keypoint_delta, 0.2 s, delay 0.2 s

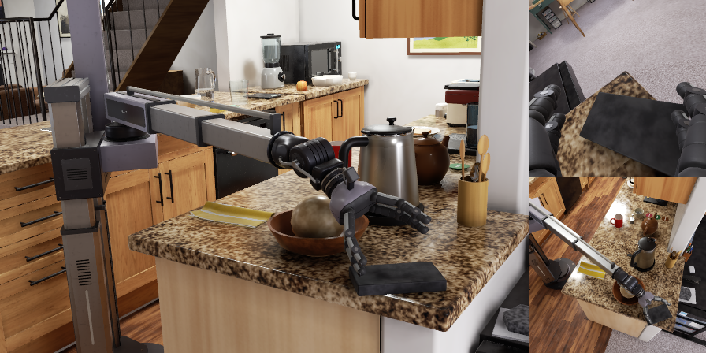R 214 404 1047, 53 52 -67, -85 36 -39, 126, tips 18 -72 147, 18 74 146, -18 74 146, -18 -74 146. Camera 1405, -1 25 97, 100 4 0

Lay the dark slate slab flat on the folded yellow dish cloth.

R469489466499444477528518517t500497499i500500500m500500500r500500500
